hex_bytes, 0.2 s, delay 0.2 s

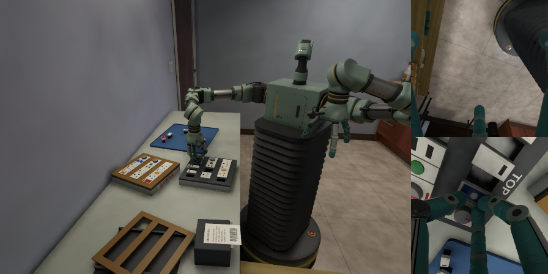R -59 588 1000, 0 100 1, -97 0 26, 11, tips 0 -26 147, 7 2 147, -7 2 147. L 426 365 713, 0 100 0, -70 0 72, 142, tips 0 82 147, 71 -41 147, -71 -41 147. Base. Camera 658, -1 43 90, 100 1 0

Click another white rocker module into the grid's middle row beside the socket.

5EE8F47F47F78068E0EA48008008008008008008008008007F47FF7FC800807800000800800800800800800800800800800800800
